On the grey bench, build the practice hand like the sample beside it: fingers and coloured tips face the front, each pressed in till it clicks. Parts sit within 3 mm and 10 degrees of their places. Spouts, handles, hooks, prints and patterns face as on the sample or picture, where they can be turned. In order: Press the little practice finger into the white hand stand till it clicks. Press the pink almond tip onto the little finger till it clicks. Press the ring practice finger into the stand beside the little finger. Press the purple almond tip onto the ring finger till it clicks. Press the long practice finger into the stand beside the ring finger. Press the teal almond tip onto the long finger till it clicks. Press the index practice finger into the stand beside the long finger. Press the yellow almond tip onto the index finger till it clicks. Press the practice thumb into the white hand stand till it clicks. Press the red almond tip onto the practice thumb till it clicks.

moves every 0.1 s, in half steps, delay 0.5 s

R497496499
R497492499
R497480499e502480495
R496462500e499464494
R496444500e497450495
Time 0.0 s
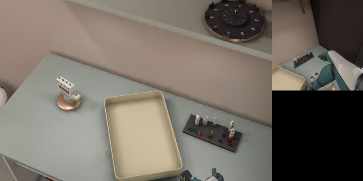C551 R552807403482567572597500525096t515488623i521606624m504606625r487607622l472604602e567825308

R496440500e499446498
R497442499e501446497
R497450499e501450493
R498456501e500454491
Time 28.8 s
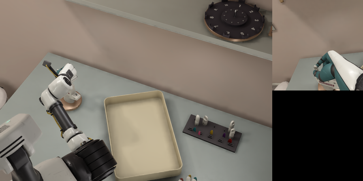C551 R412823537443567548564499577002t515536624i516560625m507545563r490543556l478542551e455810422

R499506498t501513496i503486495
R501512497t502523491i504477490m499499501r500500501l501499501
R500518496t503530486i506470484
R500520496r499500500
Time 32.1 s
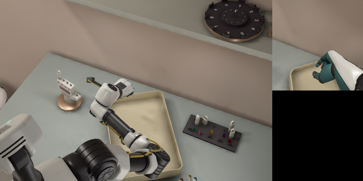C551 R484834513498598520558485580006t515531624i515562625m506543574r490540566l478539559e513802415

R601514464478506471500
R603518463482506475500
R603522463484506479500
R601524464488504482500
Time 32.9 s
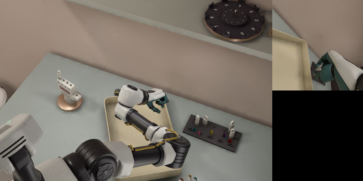C551 R527840499543588483557488581006t515531624i515562625m506543574r490540566l479539559e530785416

R578528463
R556524472
R535520481
R517512489
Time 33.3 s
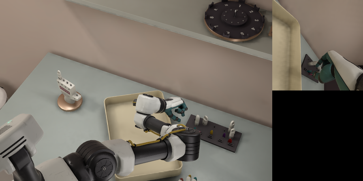C551 R549846491552582476557487581006t515531624i515562625m506543574r490540566l479539559e539772415

R504500495500498500500
hold
hold
hold
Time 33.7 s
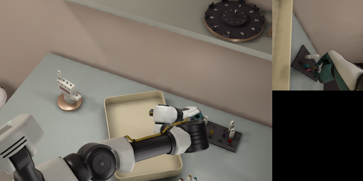C551 R565852484554581476557487581006t515531624i515562625m506543574r490540566l479539559e542763415

hold
hold
R497492499
hold
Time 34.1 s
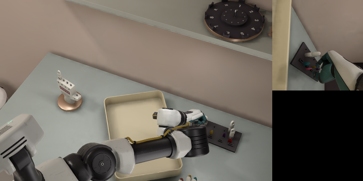C551 R567855483554581476556487582006t515531624i515562625m506543574r490540566l479539559e542765413

hold
R497494499
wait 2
R499506498
R497518499
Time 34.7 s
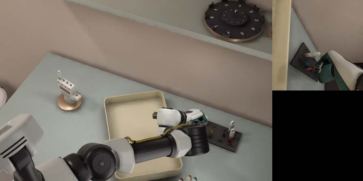C551 R567854483554581476556487582006t515531624i515562625m506543574r490540566l479539559e543765413

R497524499
R496518500t500504500i501496500
R496510500
R497502499t499504500i500496500
R497498499t499504500i500496500
Rt500504500i500496500
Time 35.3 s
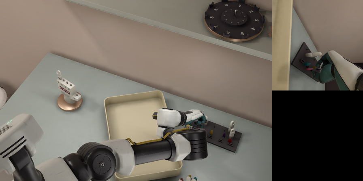C551 R567856483553581476556487582006t515531624i515562625m506543574r490540566l479539559e542770410

Rt500504500i500496500
Rt500504500i500496500
Rt500504500i501496500
Rt500502499i500497499
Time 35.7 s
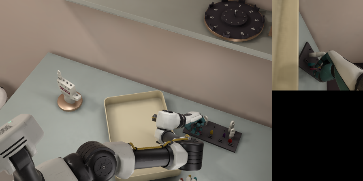C551 R567860483553581476556487582001t515535624i516558625m506543574r490540566l479539559e539777408

Rt501506497i501493497m500500498r500500498l500500498
R494486501499500498500m500500497r500500497
R486470503496498497500t501508498i501493498m500500497r500500497l501500497
R465456512491486496500t501507498m500500497r500500497
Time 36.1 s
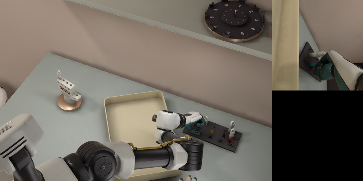C551 R567860483554581476556487582000t515539624i516554626m506543574r490540566l479539559e539778407

R439452526481472494500m500500497r500500497l501501498
R421452543475460491500m500500497r500500497l500500498
R413454554475452488500
R413454558477448487500m500500497r500501498l500501498
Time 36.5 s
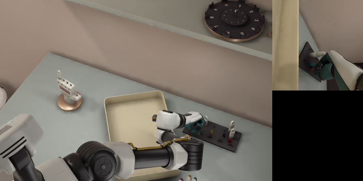C551 R567859483554581476556487582000t515540624i516553625m506543572r490540564l479539558e540777408

R414452560477448487500
R414448560477448487500
R412448556477448487500m500501499r500501499l500501499
R409450554478446489500
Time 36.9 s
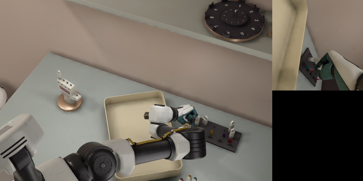C551 R557851488561576477541495591000t515540624i516553626m506543568r490540561l479540555e541769413

R405452551479444491500
R403456548479446495500
R399460541479446500500
R396466535481444503500
